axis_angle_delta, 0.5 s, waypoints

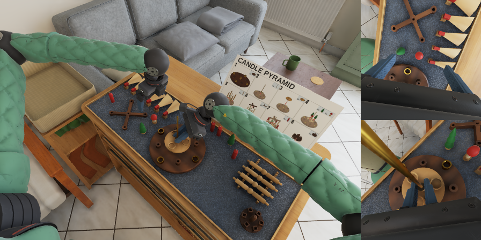R 609 137 848, -50 40 -77, 62 78 0, 16. L 648 304 917, 0 21 -98, 100 -2 0, 110. Camera 245 -160 1566, 48 38 -79, 63 -77 2

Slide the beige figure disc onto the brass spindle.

right position: -0.1 0.0 0.0; gripper: 3.0
left position: -0.1 0.0 0.2
